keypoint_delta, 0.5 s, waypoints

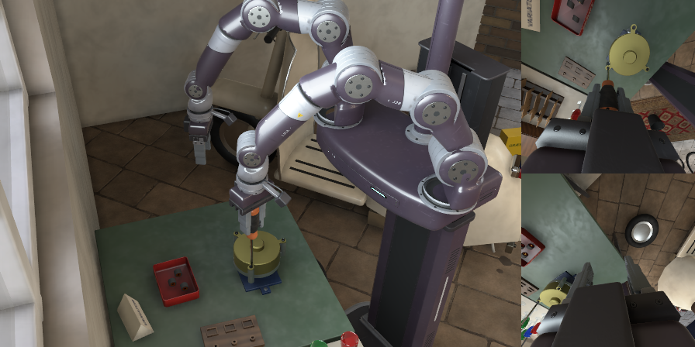R -160 1045 1368, 0 100 0, 12 0 99, 60. L -17 997 1028, -1 100 1, 77 0 64, 30. Base. Camera 1246, 0 63 77, 100 0 0

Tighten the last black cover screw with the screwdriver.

R500500500 L500500503450500505550500491 B500500501
